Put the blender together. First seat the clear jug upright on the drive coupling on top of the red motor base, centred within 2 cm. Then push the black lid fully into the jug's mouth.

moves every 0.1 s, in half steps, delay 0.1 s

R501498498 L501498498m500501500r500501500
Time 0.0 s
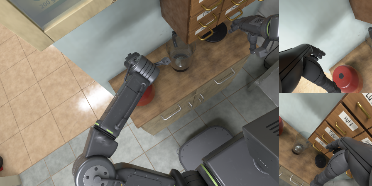C570 R554655336500600500448500585081t513490603i518589604m503590605r489590602l476588586e642612306 L468671327500600500552500415081t513510603i518411604m503411605r489410602l476412586e447622238

L513510505502506501500t500494501i500506501m500506500r500506500l500504502
L530528515506514501500t500489501i500511501m500512500r500512500l500509504
L550550530511526501500t500489501i500513501m500512500r500512500
R501500498 L567566541513534502500t500488500i500511500m500512500r500512500
L576576545515540501500t500488500i500511500m500511500r500511500l501507503e503528555
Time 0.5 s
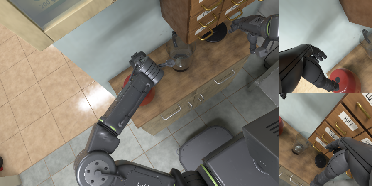C570 R554655336500600500448500585081t513490603i518589604m503590605r489590602l476588586e642612306 L474678332499600504542504409061t513498605i518425606m503424605r490424602l476421590e446624243

L583582549517542502500t500494500i500502500m500502500r500506500l501507502e505532561
L584582547520542501500t501481498i500509499m500506499r500505500l500509502e506538564
L585580546520544501500t500497500i500502500m500503500
L584576543520544501500t500488498i500508499m500505499l500502500
L581574539521542502500t499506500i500499500m500501500
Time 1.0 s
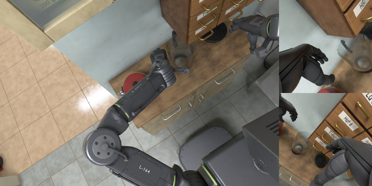C570 R554655336500600500448500585081t513490603i518589604m503590605r489590602l476588586e642613306 L492695343501599517512517402038t513484604i518434605m503432605r490432602l477430592e448632257

L578564533524540501500
L570552525528536503500t500507501
L559542526524528501500
L542538533518518500500e508554538
L527530532512510499500
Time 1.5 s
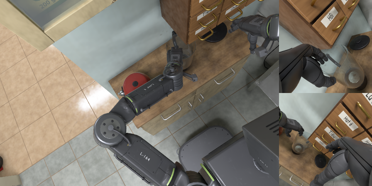C570 R554655336500600500448500585081t513490603i518589604m503590605r489590602l476588586e642613306 L505705350504595531489531406044t513489604i518433605m503432605r490432602l477430592e448644265

L512518520
hold
hold
hold
hold
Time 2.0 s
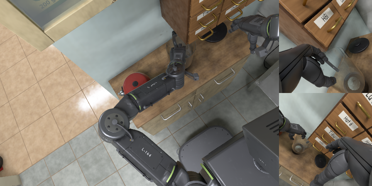C570 R554655336500600500448500585081t513490603i518589604m503590605r489590602l476588586e642613306 L508709353505594534486534407044t513489605i518433605m503432605r490432602l477430592e449649269

L499500497
hold
L500498496
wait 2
L499498497
hold
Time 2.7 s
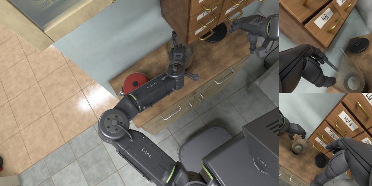C570 R554655336500600500448500585081t513490603i518589604m503590605r489590602l476588586e642613306 L507709353505594534486534407044t513489605i518433605m503432605r490432602l477430592e449649269

hold
L498524495499500502500t500499500r500502500l500502500
L499550493t500494499i500503500m500501500
L499568493t500498500i500502500m500502500l500501500
L500566496t500494499i500503500m500501500l500501500e495554509
L499556497t500502500i500500501m500501500e500542509
L499544497i500499500
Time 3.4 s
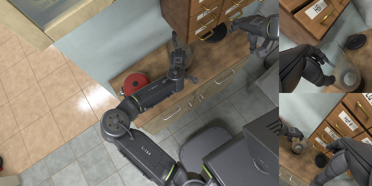C570 R554655336500600500448500585081t513490603i518589604m503590605r489590602l476588586e642613306 L507718353505594533486534407038t513485604i518435605m503434605r490434602l477432592e449656270

L499526497i500499500
hold
hold
hold
Lt500497500i500503500m500502500r500503500l500502500
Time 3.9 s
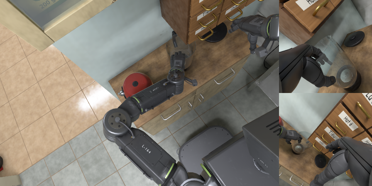C570 R554655336500600500448500585081t513490603i518589604m503590605r489590602l476588586e642613306 L507724352505594534486534407040t513487604i518434605m503434605r490434602l477432592e449660271

Lt500495500i500505500m500504500r500505500l500504500
Li500505500m500504500r500505500
Lt500496500i500505500m500504500r500505500l500499500
Lt500497500i500505500m500504500r500505500
Lt500497500i500505500m500504500r500505500
Lt500497501i500505500m500504501r500505500
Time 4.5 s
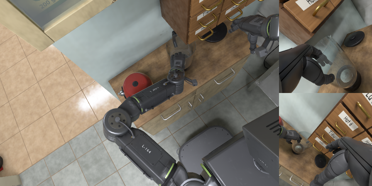C570 R554655336500600500448500585081t513490603i518589604m503590605r489590602l476588586e642613306 L507724353505594533486534407028t513481604i518442605m503440605r490442602l477433592e449660271

Lt500497500i500505500m500504500r500505500l500499500
Lt500496500i500505500m500504500r500505500
Lt500495500m500505500r500501500
L500500496i500500499m500505500l500499500
Lt500496500m500505500r500499499
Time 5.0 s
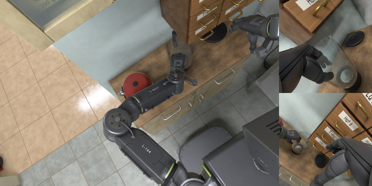C570 R554655336500600500448500585081t513490603i518589604m503590605r489590602l476588586e642613306 L507724353505594534486534407016t513475605i518447606m503447605r490445603l477432592e449660271

L500500496t500495500m500505500
Lm500501500l500499500
Lt500496500i500499500m500500499
Lt500496500
Lt499496500l500499500
Lt499496500i500499500
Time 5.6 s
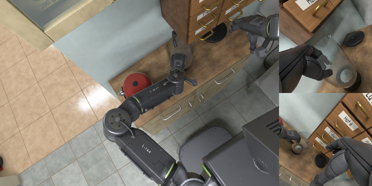C570 R554655336500600500448500585081t513490603i518589604m503590605r489590602l476588586e642613306 L507724353505594533486534407011t513470605i518445605m503448605r489444602l477431592e449661271

Lt500495500
Lt500497499i500501500l500499500
Lt502487494i500507498m500504498r500502500
Lt503476486i499514496m500508497r500503499l500501500
Lt505470479i499519492m500510495r500505499
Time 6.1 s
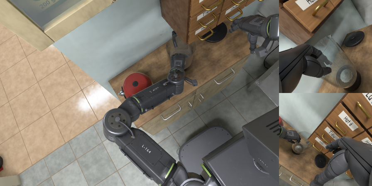C570 R554655336500600500448500585081t513490603i518589604m503590605r489590602l476588586e642613306 L507724352505594533486534407003t513462603i518445605m503448605r489444602l477429592e449661271

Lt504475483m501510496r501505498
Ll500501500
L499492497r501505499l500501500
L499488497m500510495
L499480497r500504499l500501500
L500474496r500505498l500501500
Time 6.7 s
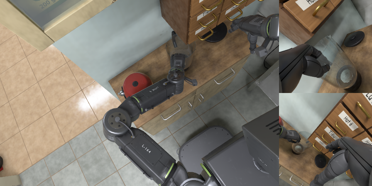C570 R554655336500600500448500585081t513490603i518589604m503590605r489590602l476588586e642613306 L507724353505594533486534407000t514457601i517447604m503450605r490446602l477432592e449660271

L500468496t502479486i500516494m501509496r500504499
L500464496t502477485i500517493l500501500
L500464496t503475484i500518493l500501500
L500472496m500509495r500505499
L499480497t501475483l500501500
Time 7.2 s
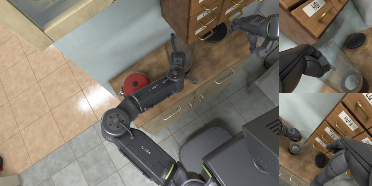C570 R554655336500600500448500585081t513490603i518589604m503590605r489590602l476588586e642613306 L507717352505594533486533407000t516458602i516448604m504451605r490448602l477433592e449655270

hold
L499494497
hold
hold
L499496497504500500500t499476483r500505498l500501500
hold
